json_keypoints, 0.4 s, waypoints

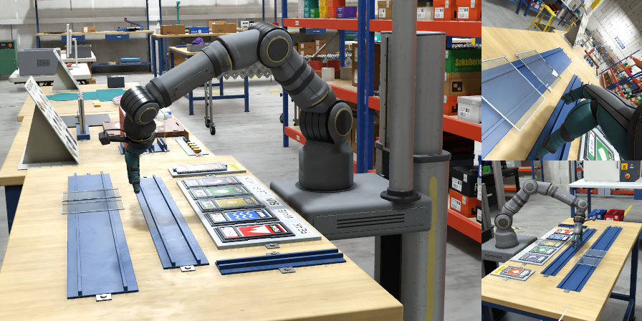R 520 36 50, -1 0 -100, -1 -100 0, 81, tips 13 -11 103, 18 88 105, 3 89 105. Base. Camera 648 1628 423, -22 -95 -20, -97 23 -2
{"arm": {"points": [521.5, 35.8, 170.0, 520.9, 86.0, 50.0, 519.7, -14.6, 50.1], "thumb": [13.0, -10.8, 103.2], "index": [17.8, 87.6, 104.8], "middle": [3.4, 89.2, 105.4]}, "base": [0.0, 0.0, 0.000]}

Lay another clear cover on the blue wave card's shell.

{"arm": {"points": [599.2, -56.9, 156.1, 601.2, -7.9, 35.6, 600.0, -108.5, 36.6], "thumb": [13.1, -10.9, 103.4], "index": [17.7, 88.3, 104.4], "middle": [3.5, 90.1, 105.2]}, "base": [-0.1, -0.1, 0.000]}
